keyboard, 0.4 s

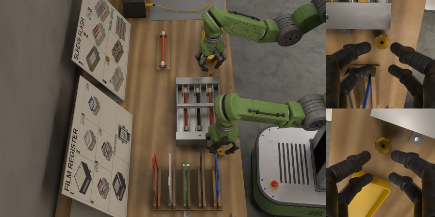R 132 1290 1042, -1 100 0, -95 -1 -32, 27, tips 19 -21 147, 18 22 146, -18 20 146, -18 -20 146. L 146 1276 660, -1 100 -1, 100 1 -3, 25, tips 18 20 147, 18 -21 146, -18 -19 146, -18 20 146. Base. Camera 1349, -4 84 54, 100 4 0

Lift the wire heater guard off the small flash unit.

R> a5 r15 w10 q43 x8 thumb 0 4 -2 index 0 -6 -2 middle 0 -6 -3 ring 0 5 -2 L> a31 r31 w68 k3 e30 j9 x12 thumb 0 -5 -2 index 0 7 -2 middle 0 8 -3 ring 0 -6 -2
